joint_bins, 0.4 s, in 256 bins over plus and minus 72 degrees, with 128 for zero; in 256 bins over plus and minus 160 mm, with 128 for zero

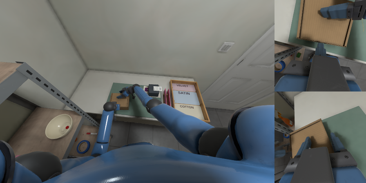R joints -17 40 28 58 -54 -80, 639 111 99, 18 77 -62, 93 -33 -14, 69. L joints -12 -5 107 -2 -78 4, 491 138 111, 41 -6 -91, -13 -99 0, 0. Torso joints 740. Base. Head -7 55. Camera 102 -9 895, 57 -7 -82, -12 -99 0

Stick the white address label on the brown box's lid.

131 111 171 110 116 149 88 139 145 120 146 108 118 8 128 128 128 128 128 128
